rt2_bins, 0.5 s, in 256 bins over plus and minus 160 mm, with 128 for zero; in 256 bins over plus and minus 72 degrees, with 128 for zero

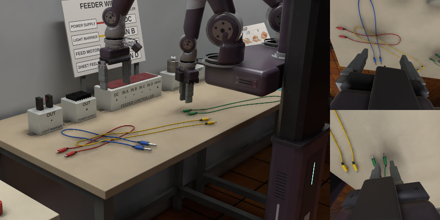R 340 4 59, 0 0 -100, 95 -30 0, 28. L 380 350 185, 0 0 -100, 0 -100 0, 94. Base. Camera -703 1381 613, 61 -72 -33, -76 -65 2

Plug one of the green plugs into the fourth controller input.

0 126 121 98 128 128 125 179 128 128 128 128 128 128 0 128 128 128
